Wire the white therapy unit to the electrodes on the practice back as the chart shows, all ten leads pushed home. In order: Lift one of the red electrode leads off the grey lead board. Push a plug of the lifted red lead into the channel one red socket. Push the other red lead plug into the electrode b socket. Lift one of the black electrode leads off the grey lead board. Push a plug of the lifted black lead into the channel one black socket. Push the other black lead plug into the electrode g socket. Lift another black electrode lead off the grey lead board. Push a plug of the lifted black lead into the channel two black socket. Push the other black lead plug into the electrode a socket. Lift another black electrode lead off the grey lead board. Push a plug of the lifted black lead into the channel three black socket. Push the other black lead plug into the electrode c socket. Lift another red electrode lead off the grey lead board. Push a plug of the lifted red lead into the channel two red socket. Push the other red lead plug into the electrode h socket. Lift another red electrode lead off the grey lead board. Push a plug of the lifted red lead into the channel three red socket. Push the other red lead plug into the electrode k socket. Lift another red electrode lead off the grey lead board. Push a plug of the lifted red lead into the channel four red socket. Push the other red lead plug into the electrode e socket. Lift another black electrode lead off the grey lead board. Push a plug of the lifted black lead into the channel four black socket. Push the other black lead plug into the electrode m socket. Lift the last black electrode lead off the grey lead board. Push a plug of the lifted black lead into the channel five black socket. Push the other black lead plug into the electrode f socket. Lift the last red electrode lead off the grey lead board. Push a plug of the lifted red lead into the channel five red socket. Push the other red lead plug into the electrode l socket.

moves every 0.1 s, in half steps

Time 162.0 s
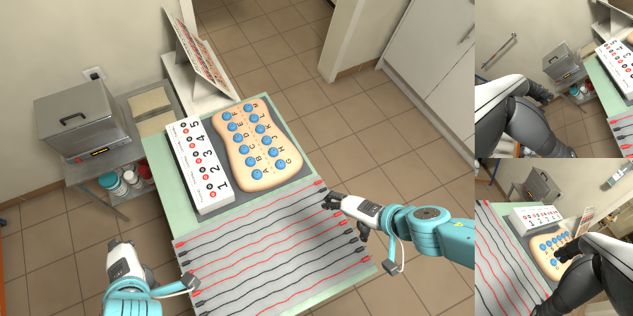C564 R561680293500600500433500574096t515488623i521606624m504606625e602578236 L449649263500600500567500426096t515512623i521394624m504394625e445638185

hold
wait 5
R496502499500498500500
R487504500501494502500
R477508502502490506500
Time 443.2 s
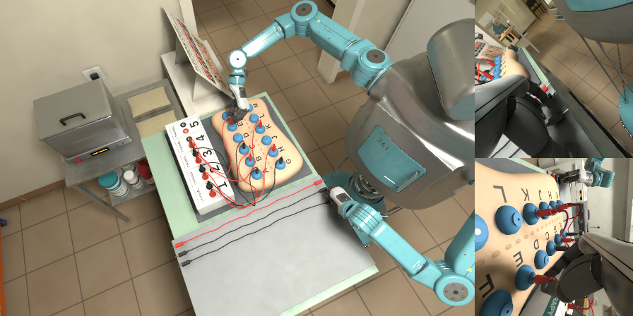C564 R487736408452580465557498418000t515538624i516558625m507546563e554677474 L579756328500600500531500405038t516490618i515418617m507456574e638723261

R499524503t505530486 L495510523500512500500t501490489i501509491
R498526505 L496520508t501489495i501510497
L498526501t501490499i501511500
L497524499t500498499i500501499
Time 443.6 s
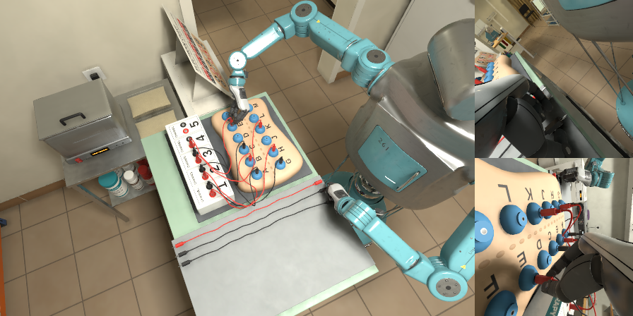C564 R487737408451580464557498418000t514538624i516558625m507546563e553677473 L579759331500600500526500403019t517477607i517430608m507456574e636724263

R498512501 L498518501t500495498i501505498m500500498
R500504500t505530485 L498510501t500502500i501503500m499500500
L498504501t500499500i500504501
Lt500498501m500500501
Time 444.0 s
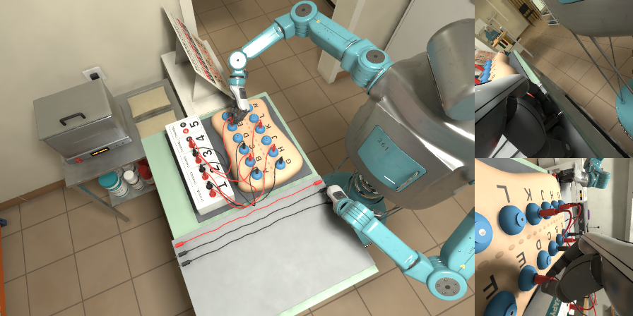C564 R487737408452580465557498418000t514538624i516558625m507546563e554677474 L579762331500600500526500404015t517476606i518434607m506456574e637725263

hold
Lt500495498i501506498m500500499
Rt503524490i504476489 Lt501494497i502508497m500500497
Rt501508497i501492497 Lt501493497i502509496
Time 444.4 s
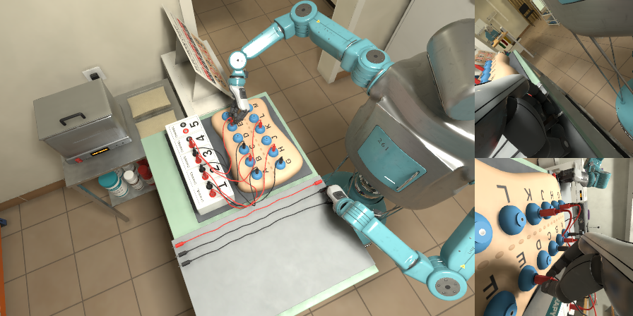C564 R487737408452580465557498418000t514538624i516558625m507546563e554677474 L579762331500600500526500404008t517471605i518438606m506457573e637725263

Rt500499500i500501500 Lt501493498i501507497m500500497
R498506501t500499500i499501500 Lt500502502i499499502m500500503
Rt500498500i500501500 Lm500500503
Rt501498500i500502500 Lt500499500i500502500m500500501
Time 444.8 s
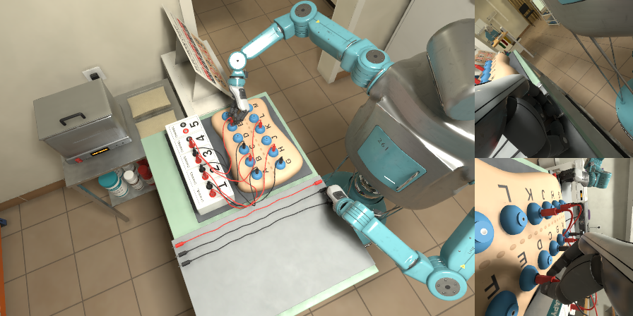C564 R487737408452580465557498418003t514535624i516560626m507546563e553677473 L579762331500600500526500404005t517469605i518441607m506457573e637725263

Rt501494500i500505500m500500502 Li500503500m500500497
R500500500t500489500i499511499m500501504 Li501504499
Rt500491500i499509499m500499505 Lt501496499i501504499m500500497
Ri499505500m500498508 Li501505498m500500497
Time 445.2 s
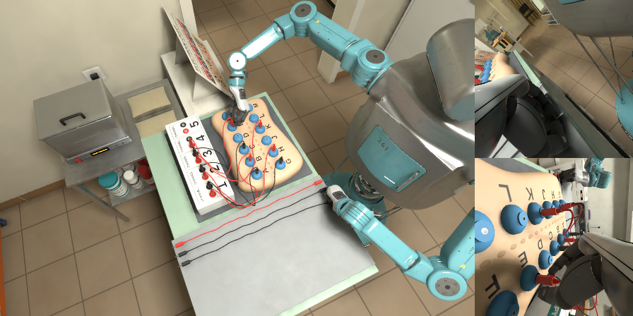C564 R487738408452580465557499418016t514527624i515569625m507546566e553677473 L579762331500600500526500404002t518467605i519442607m506457570e637725263

hold
Rt501499500i500499500m499499505 L500502500t500498499i500503499m500499498
Lm500499500
R500496500i500499500m500500502 Lm500500501
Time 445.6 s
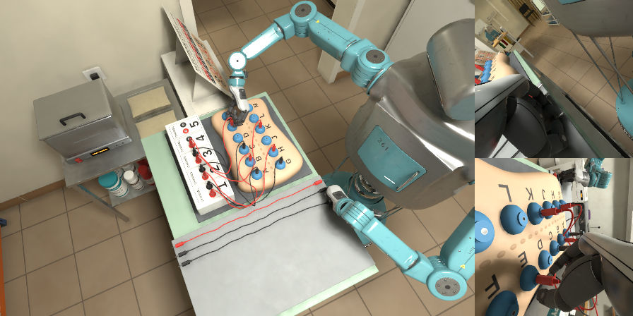C564 R487738408452580465557499418017t515525624i515570625m506543573e553677473 L579762331500600501526500404002t518466606i518442607m506456567e637725263

R501492502
R503486501m500500501
R505480502
R506472504 L500498500
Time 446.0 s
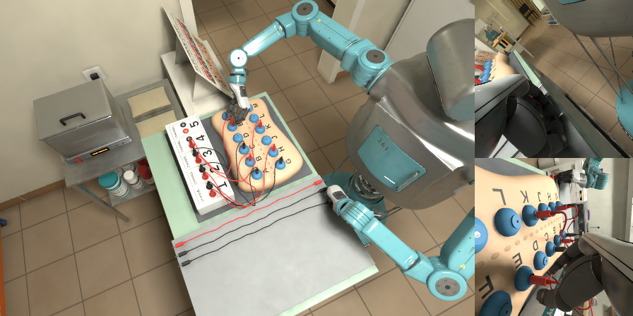C564 R488734408452580465557499418017t515525624i515570626m506543574e555676474 L579762331500600501526500404002t518466606i518442607m506457568e637725263

R506464504 L500492500
R508452506 L500482500
R508444506 L497472499t500498499i501505498
R510440505 L493458498498502507500
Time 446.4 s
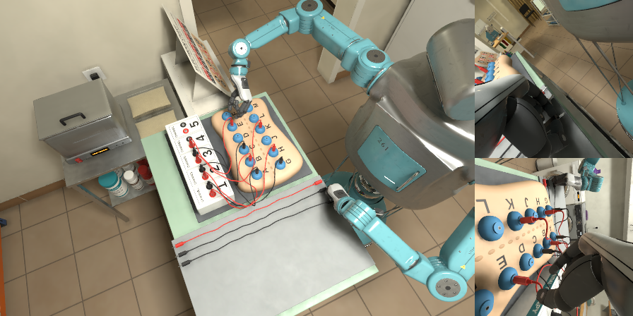C564 R489723410452580465557499418017t515525624i515570626m506543574e558676476 L578757331500600500526500403001t518466605i519442607m506457568e636724263

R513440502 L485446494498502513500t500497499i501506497m500500499
R519448489 L476430491496504520500
R525460474 L468418488495506527500t500495498i501507496m500499498
R531478460 L464412489496506531500
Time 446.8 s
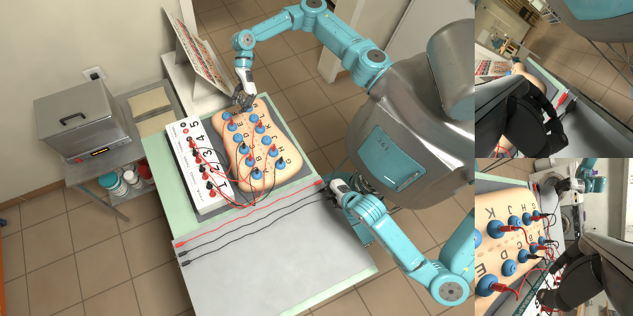C564 R494713406452580465557499418017t515525624i515570625m506543574e560675478 L572741329483598498523502403001t518466606i519443607m506456567e632719260

R536492445500500500500 L464408487496506531500t500493497i502508496m500499498
R542502437 L465406485494506532500
R545506434 L469404483493506530500t500492496i502509495m500500498
R544506432 L471400483495506529500
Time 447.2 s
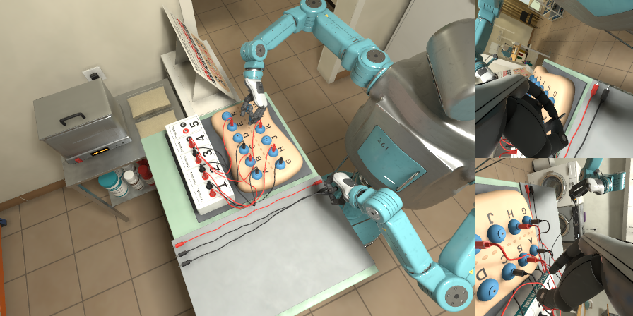C564 R503714393452580466557499418017t515525624i515570626m506543574e560675478 L564721325461592495518502402001t518466606i520443608m506455565e627710257

R544506432500500500500 L473398482495504529500t500491496i501510495m500500498
R544508432 L474398481497504528500
R544506432 L474398481497506527500
R542506432 L474398479495506527500
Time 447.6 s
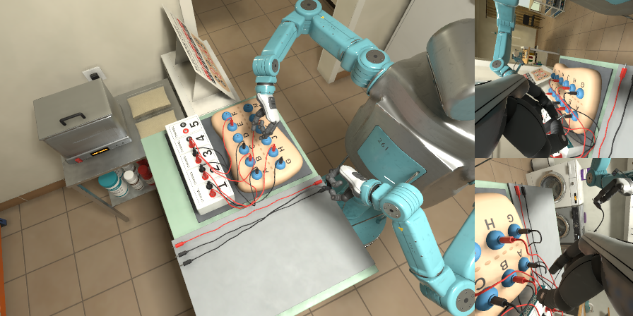C564 R512715378451581466557500418017t515525624i515570626m506543574e555674475 L558698321443582495513503401001t518466606i519444608m506455563e623700254

R542506432 L474398479495504529500
R542506432498502501500 L474396479495504529500
R544506432 L474396479495506529500
R544506432500500500500 L474398479495506527500
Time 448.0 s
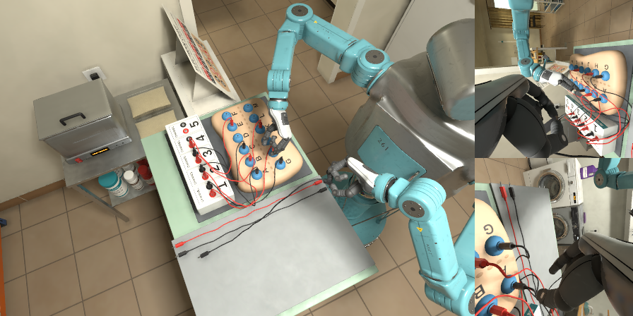C564 R521716364451580466556500417017t515525624i515570626m506543574e547675469 L552675317427568495509502400001t518466606i519444608m506455563e620689253

R542508432e451496451 L474400479497504527500
R542508431 L477404483496504525500
R542506431 L481410488496504520500
R544508432500502500500 L489418491498502513500
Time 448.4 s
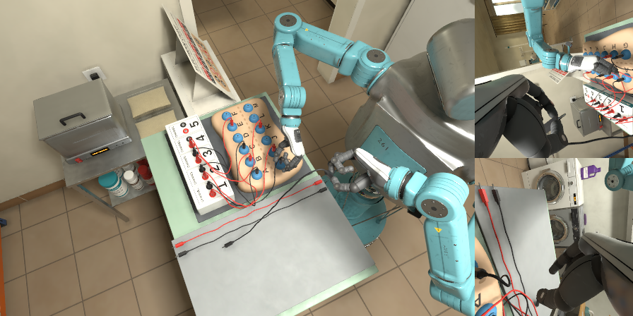C564 R530718349451580467556500417017t515525624i515570626m506543574e537675457 L547655314417555495506500400001t518466606i519444608m506455563e617679254

R544506432 L492428496
R543508434 L494442496
R537510436e465504423 L492454496
R528514441 L488462496
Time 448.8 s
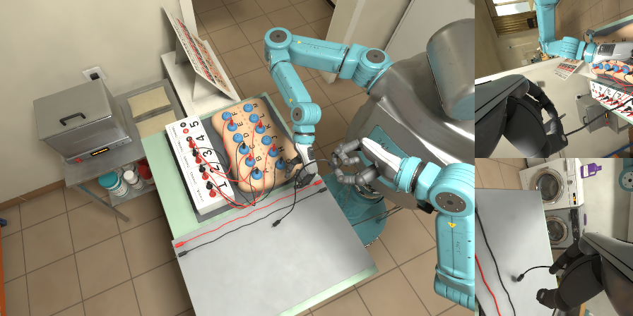C564 R538720335450580467555500417017t515525624i515570626m506543574e528676440 L545643313416554495506500400001t518466606i519444608m506455563e614670257

R520518449 L485470493
R510524454 L485474493501500502500
R501528460 L485474493
R496530463 L485472494
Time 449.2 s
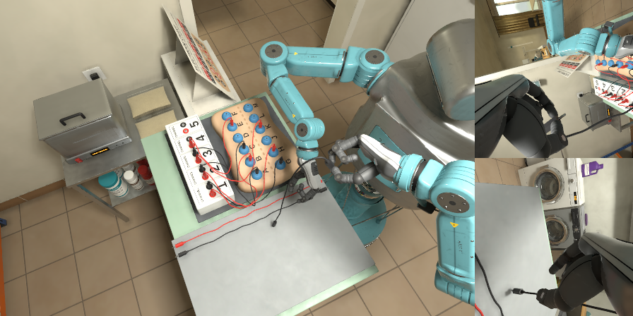C564 R540725325450580467555500417017t515525624i515570626m506543574e524679428 L542637311416554496506501400001t518466606i519444608m506455563e612665259

R496530463 L490470497
R496530463 L495468498
R496528463 L497468499
R495526468 L500476500
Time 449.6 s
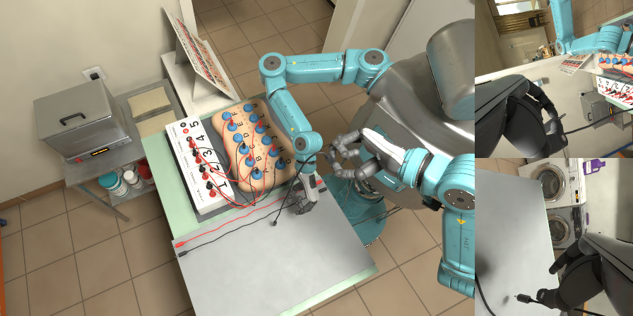C564 R539732317450580467555500417017t515525624i515570626m506543574e523684420 L541630311416554496506501400001t518466606i519444608m506455563e611660261

R495522472 L500484500t501491496i501510493m500499499
R495516480
R498510488
hold
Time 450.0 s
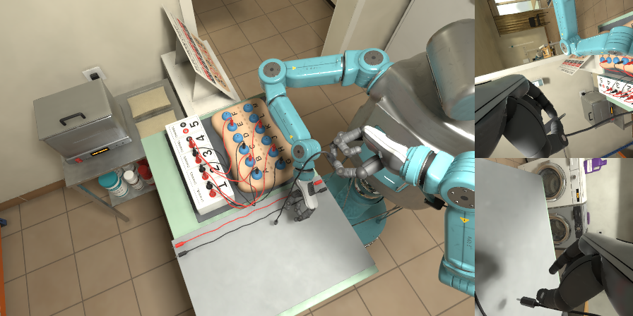C564 R538735313450580467555500417017t515525624i515570626m506543574e523686416 L541629311416554495506501400002t518466607i519444608m506454563e611658262

hold
hold
hold
hold
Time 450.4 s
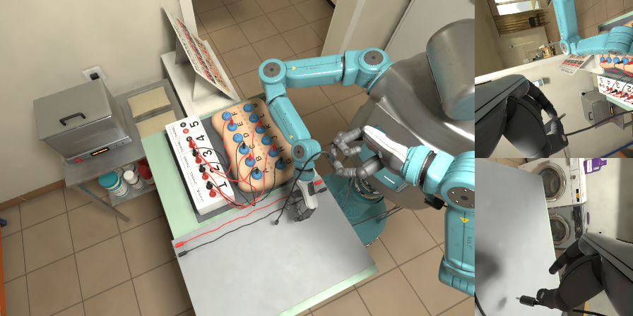C564 R538735314450580467555500417017t515525624i515570626m506543574e523686416 L541629311416554495506501400002t518466607i519444608m506454562e611658262

hold
hold
hold
hold
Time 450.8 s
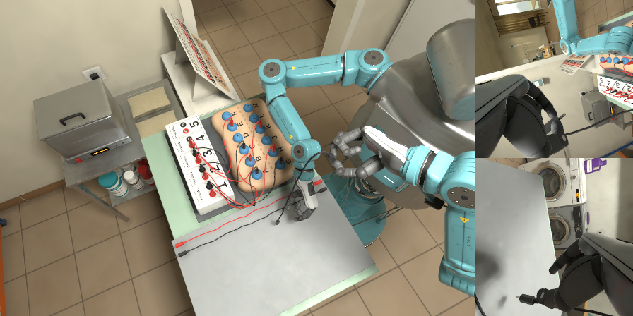C564 R538735314450580467555500417017t515525624i515570626m506543574e523686416 L541629311416554495506501400002t518466607i519444608m506454562e611658262

hold
hold
hold
hold
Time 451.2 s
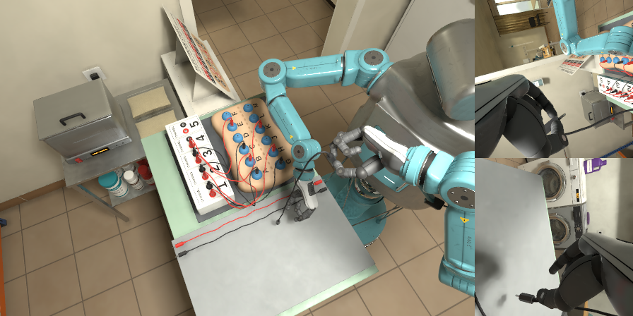C564 R538735314450580467555500417017t515525624i515570626m506543574e523686416 L541629311416554495506501400002t518466607i519444608m506454562e611658262

hold
hold
hold
hold
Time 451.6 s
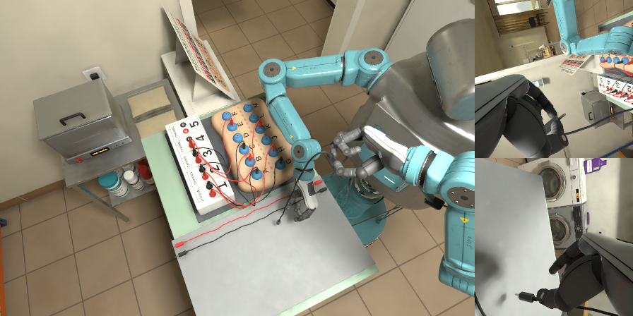C564 R538735314450580467555500417017t515525624i515570626m506543574e523686416 L541629311416554495506501400002t518466607i519444608m506454562e611658262

hold
hold
hold
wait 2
R497500499
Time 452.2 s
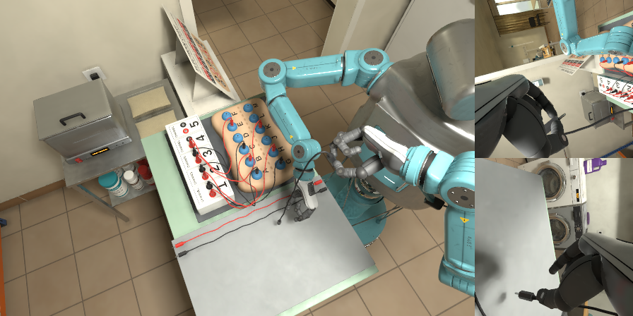C564 R538735314450580467555500417017t515525624i515570626m506543574e523686416 L541629311416554495506501400002t518466607i519444608m506454562e611658262

R484502497
R471504495498502501500
R468516494
R474528492
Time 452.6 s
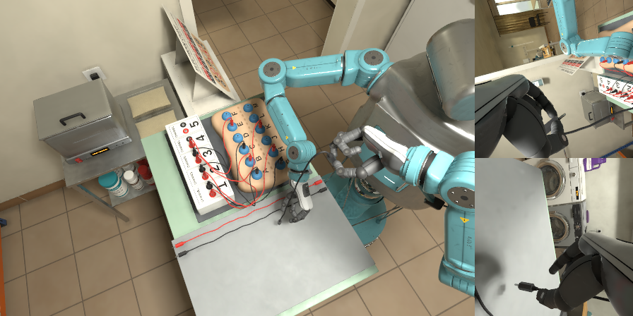C564 R533736313450580467555499416017t515525624i515570626m506543574e523686416 L541629311416554495506501400002t518466607i519444608m506454562e611658262

R480536490
R483538489
R487534492
R489528493
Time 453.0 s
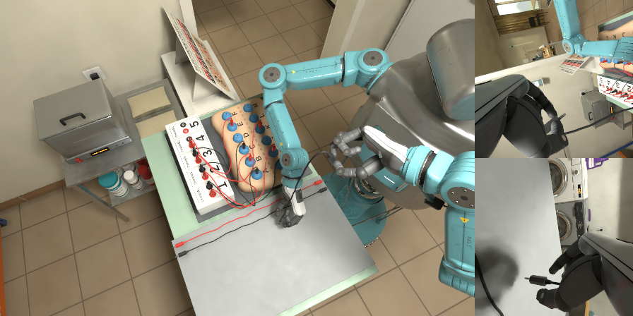C564 R529744311450580467555500416017t515525624i515570626m506543574e524690415 L541629311416554495506501400002t518466607i519444608m506454562e611658262

R494514496
hold
hold
R503502501t500502500i500497500
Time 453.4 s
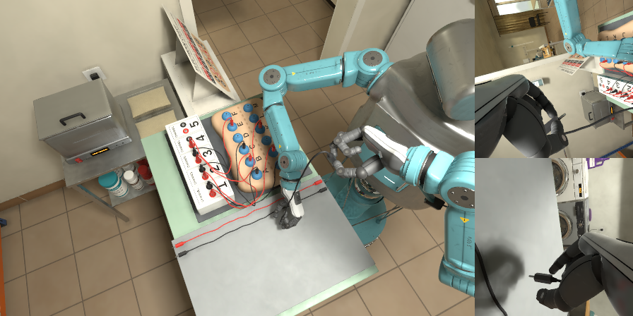C564 R529745310450580467555499416017t515525624i515570626m506543574e524691414 L541629311416554495506501400002t518466607i519444608m506454562e611658262

R505504502t500504500i500495500
Ri500494500
R503500501t500504500i500494500
Rt500503500i501494500
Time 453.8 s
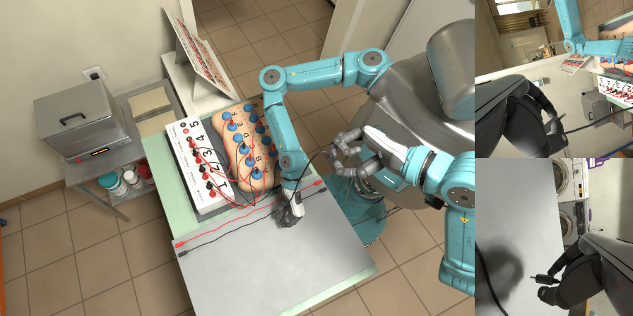C564 R529746310450580467555499416009t515529624i515563626m506543574e524692414 L541629311416554495506501400002t518466607i519444608m506454562e611658262

Rt500503500i501494500
Rt500503500i501494500
Rt500503500i500496500
Rt500504500
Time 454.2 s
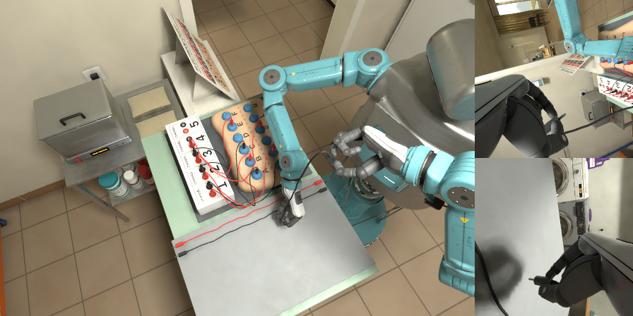C564 R529746310450580467555499416004t516532624i516558626m506543574e524692414 L541629311416554495506501400002t518466607i519444608m506454562e611658262

hold
Rt500503499i501494498
Rt500508497i502488495m500500497
R500494500t501515494i503481492 Lt501489495i503512492
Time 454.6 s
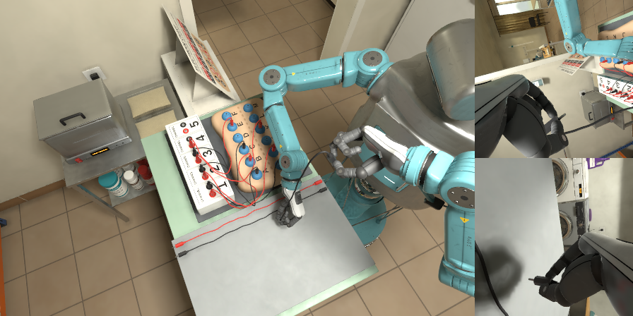C564 R529746310450580467555499416002t515533624i516555625m506543573e524692414 L541629311416554495506501400002t518466607i519444608m506454562e611658262

R499482504t502521492i504479491m500500497 Lt501488494
R495464510m500500497e495470510 L501502502
R493444515m500500497e493456517 L499506503
R487432524m500500497 L495516504498504501500
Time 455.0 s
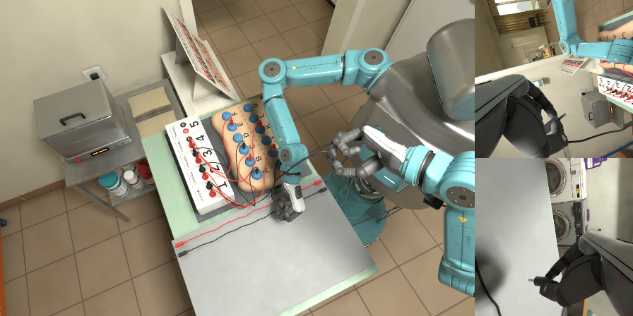C564 R528737313450580466555499416001t515533624i516554625m506544569e523686417 L540630311416553496506500400002t518466607i519444608m506454562e611659262

R475434532500502500500m500500497 L493526505499506503500
R458446544500504500500 L491534510501508502500
R441462556500506500500m500500497 L489544512501512502500
R429472565499506498500 L486552513501514504500
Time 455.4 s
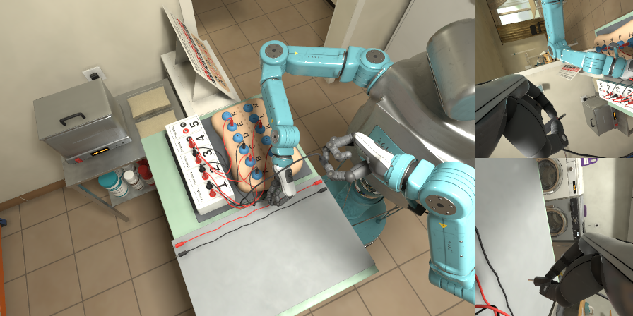C564 R518726323449580468552499415001t515533624i516554625m506544566e524678427 L538638313414552502498501400002t518466607i519444608m506454562e610665261

R422478569499506498500m500500497 L486556513499514504500
R420480570500508500500 L486558513499514504500
R420480570498508501500 L486558515499514504500
R422480569498508501500m500501498e522490552 L484558514501514504500
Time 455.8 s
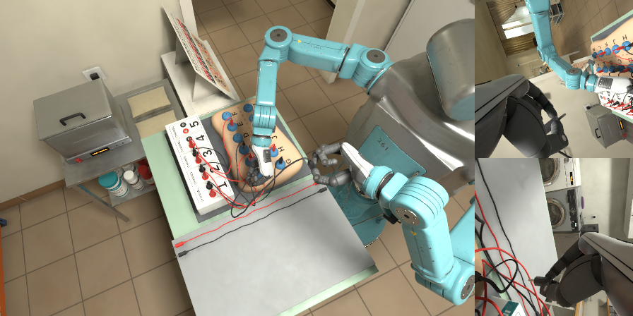C564 R502722338448579469548498412001t515533624i516554625m506544564e528675441 L535650317413549511488500401002t518466607i519444608m506454562e609676261

R421482572500508500500e519490544 L484558514501514502500
R421482572500506500500 L486558515499516503500e507534495
R420482570499506498500 L484562514499516504500e510530492
R422476569500508500500 L485556512499514504500
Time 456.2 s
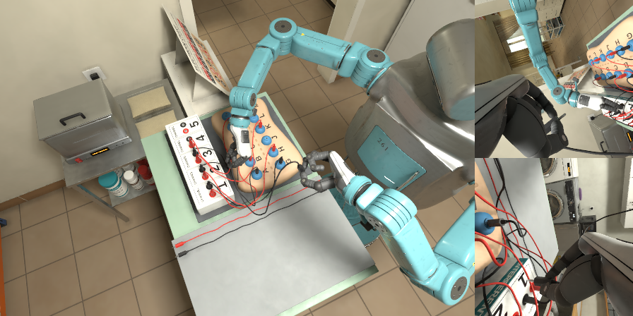C564 R485717354447580472543497410001t515534624i516554625m506545563e532674449 L532663320414546520477499403002t518466607i519444608m506454562e610684261

R423480571500508500500 L486560513501514504500
R421482572500508500500 L484558516501514504500
R420482570500508500500 L484560516499514504500
R422484569500506500500 L484558514499514504500
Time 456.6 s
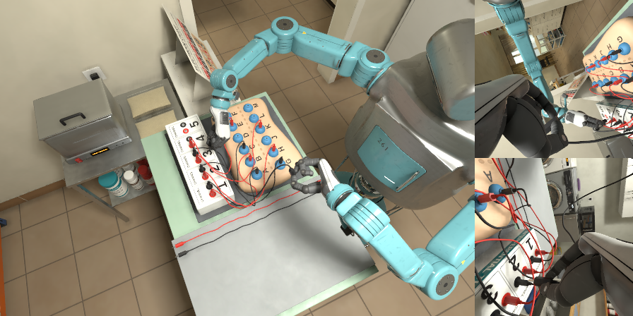C564 R468713369445580474538496408001t515534624i516555625m506545563e534675452 L529676324415544529467499406002t518466607i519444608m506454562e610693264

R424486569500506500500 L486558513499514504500
R426498566500506500500 L484558514499514504500
R429514565500504500500e488502477 L484560514499514504500
R437528558t504521492 L484558514501514502500
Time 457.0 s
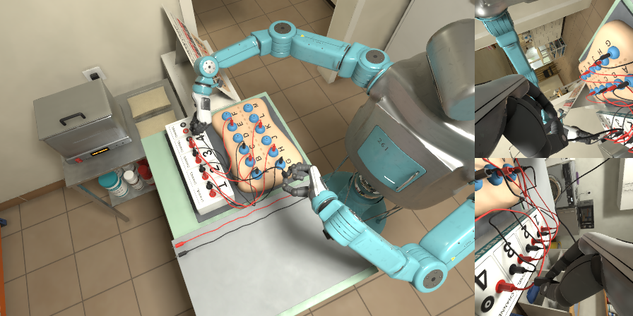C564 R453714383445580475536495407001t515534624i516555625m506545563e532676448 L525688327417541538457498410002t518466607i519444608m506454562e609701268

R449538547t503521493i504479491 L486554513501514502500
R466548531 L488546513499512504500
R482550517 L491538510499508503500
R494542506 L494530506499506503500
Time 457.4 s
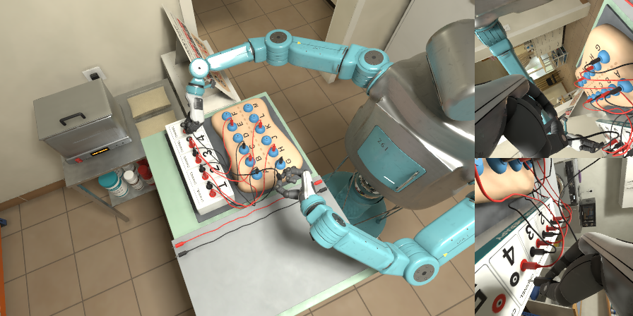C564 R447724389445580475535496407001t515534624i516554625m506545562e529680443 L523697330420539545450496413002t518466607i519444608m506454562e608705272

R498532501t502522492i504478490 L496520506
R498518501500502500500 L497510503500502500500
R500506500 L498504501
hold
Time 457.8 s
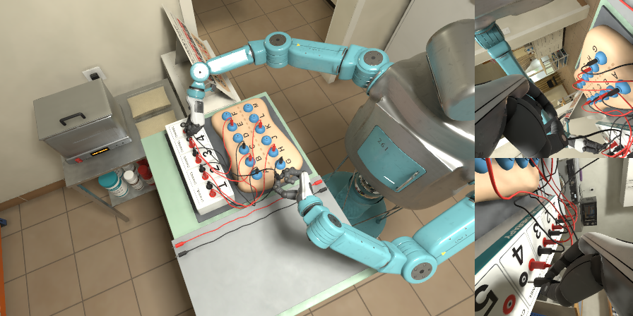C564 R446727389445580476535496406001t513534624i517554625m506545562e529682442 L522699331420539546449496414002t518466607i519444608m506454562e608706273

hold
hold
R498506501489500493500
R496510501479500488500
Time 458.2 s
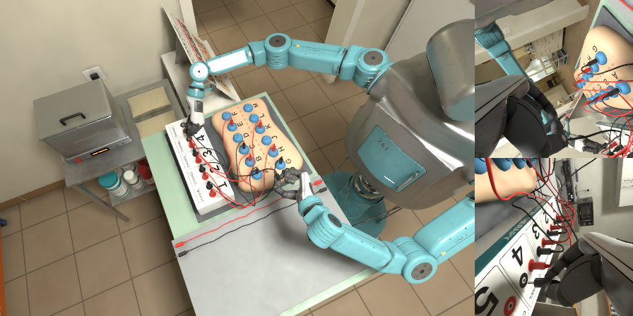C564 R446728389447580472534490407001t513534624i517554625m506545562e529682441 L522699331420539546449496414002t518466607i519444608m506454562e608706273

R496512501484500491500
R498510501
R499508498
R500510500500500500500
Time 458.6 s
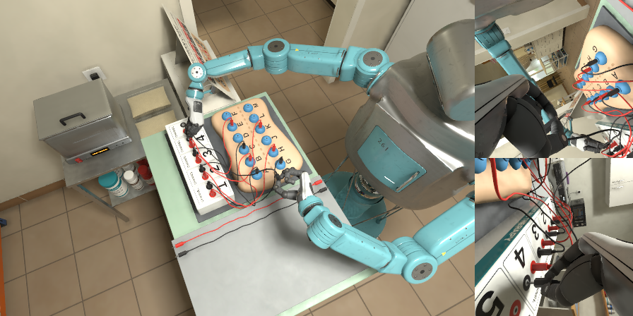C564 R446730389449580468534484407001t513534624i517554625m506545562e528685438 L522699330420539546449496414002t518466607i519444608m506454562e608706273

R499508503
hold
hold
hold
R500508500t505529488i505471485
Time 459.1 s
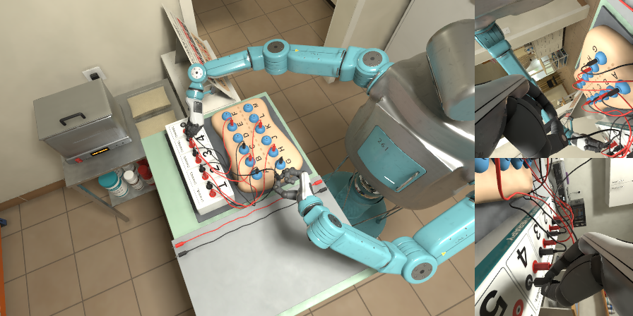C564 R446731389449580467534484407001t513534624i517555626m506545562e528685438 L522699330420539546449496414002t518466607i519444608m506454562e608706273

R498516501t506531486i506469483
R499522503
R499524503i506468483
R499524503
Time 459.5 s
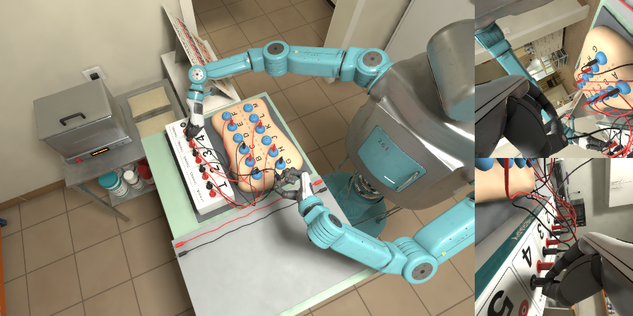C564 R446733389449579467534484407000t512535623i516555626m506545562e528687437 L523699330420539546449496414002t518466607i519444608m506454562e608706273

R498526505
R497522503
hold
R498510501
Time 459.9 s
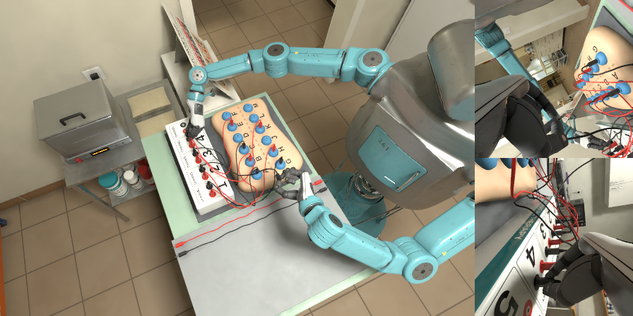C564 R446734389449579467534483408000t511536623i516555626m506545562e527688436 L523699330420539546449496414002t518466607i519444608m506454562e608706273

R498504501
R497504499
R500504500503500501500
hold
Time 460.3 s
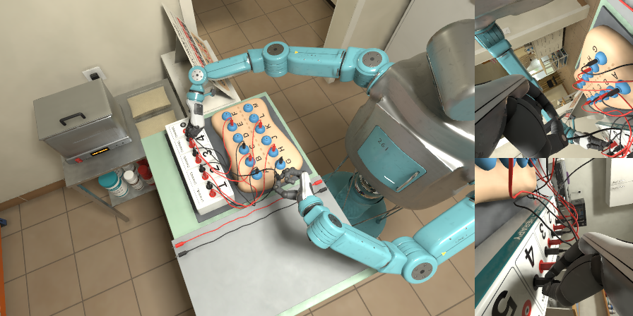C564 R446734389449580468534484407000t512535623i517555626m506545562e528687437 L523699330420539546449496414002t518466607i519444608m506454562e608706273

hold
Rt507531486i506467482
Rt507530487
Rt506522492i504477489m500500502
Rt504505498i500496497m500499507
Rt504493501i499511500m500500507
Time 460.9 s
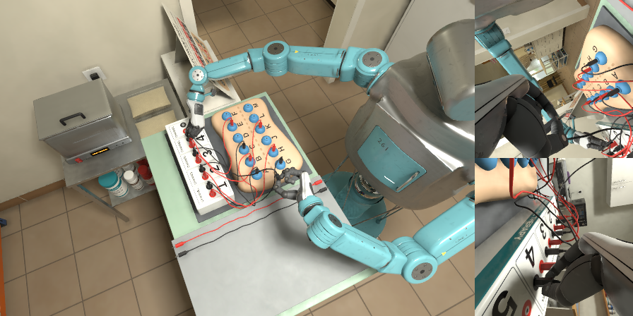C564 R446734389449580468534485407001t512535623i516556626m506544566e528687437 L522699331420539546449496414002t518466607i519444608m506454562e608706273

Rt503491501i499513500m500499509
R499504498t503490501i499513500
Rt501494501
Rt500498500i499508500m500500502
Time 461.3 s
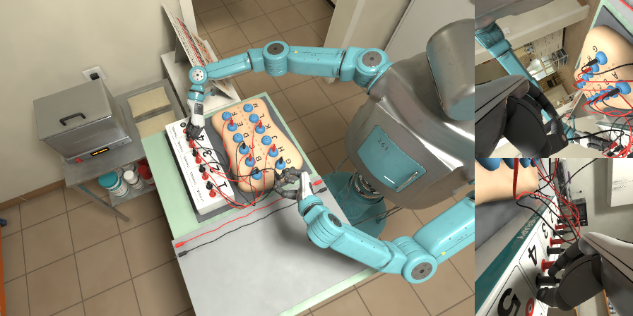C564 R446734390449580468534485407014t515525625i516565625m506544573e528687437 L522699331420539546449496414002t518466607i519444608m506454562e608706273

Rt500501500i499508500
R500494494
R502486495i499508501
R505470496
